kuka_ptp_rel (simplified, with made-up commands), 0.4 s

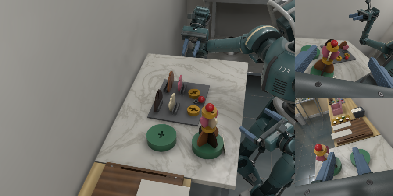R joints 64 41 -12 120 -95 90 8, 447 -157 380, 56 69 -46, 79 -62 3, 37. L joints 20 37 31 119 -59 90 -18, 360 256 318, 27 -96 -7, -94 -28 18, 110. Torso joints 384. Base. Camera 931 1029 1206, -18 -75 -64, -96 29 -7

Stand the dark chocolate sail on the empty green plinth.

R: PTP_REL {A1 -2.50, A2 4.05, A3 -4.54, A4 -11.09, A5 0.82, A6 5.17, A7 -13.33}
R: GRIP(36.7)
